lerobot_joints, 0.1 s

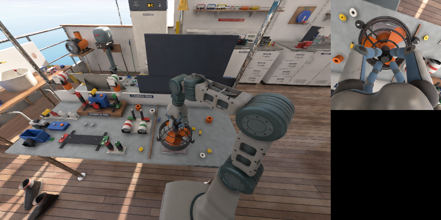R joints 32 -82 7 99 0 75 -16, 426 180 226, 0 -1 -100, 42 91 -1, 36, tips 0 -28 157, 28 0 157, 0 28 157, -28 0 157. Torso joints 582. Base. Head 9 45. Camera 21 177 737, 70 11 -71, 16 -99 0
{"j1.pos": 32.1, "j2.pos": -82.0, "j3.pos": 6.7, "j4.pos": 98.9, "j5.pos": 0.1, "j6.pos": 74.7, "j7.pos": -15.5, "grip.pos": 23, "thumb_x.pos": 0.0, "thumb_y.pos": -27.7, "thumb_z.pos": 157.0, "index_x.pos": 27.7, "index_y.pos": 0.0, "index_z.pos": 157.4, "middle_x.pos": 0.0, "middle_y.pos": 27.7, "middle_z.pos": 157.2, "ring_x.pos": -27.9, "ring_y.pos": 0.0, "ring_z.pos": 157.1, "t1.pos": 582.2, "forward.pos": 0.0, "left.pos": 0.0, "turn_left.pos": 0.0, "pan.pos": 9.3, "tilt.pos": 45.0}

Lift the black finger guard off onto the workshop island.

{"j1.pos": 32.3, "j2.pos": -82.2, "j3.pos": 6.8, "j4.pos": 99.5, "j5.pos": -0.2, "j6.pos": 73.9, "j7.pos": -15.4, "grip.pos": 23, "thumb_x.pos": 0.0, "thumb_y.pos": -27.7, "thumb_z.pos": 157.0, "index_x.pos": 27.7, "index_y.pos": 0.0, "index_z.pos": 157.6, "middle_x.pos": 0.0, "middle_y.pos": 27.3, "middle_z.pos": 157.3, "ring_x.pos": -27.3, "ring_y.pos": 0.0, "ring_z.pos": 157.2, "t1.pos": 582.2, "forward.pos": 0.0, "left.pos": 0.0, "turn_left.pos": 0.0, "pan.pos": 9.3, "tilt.pos": 45.0}
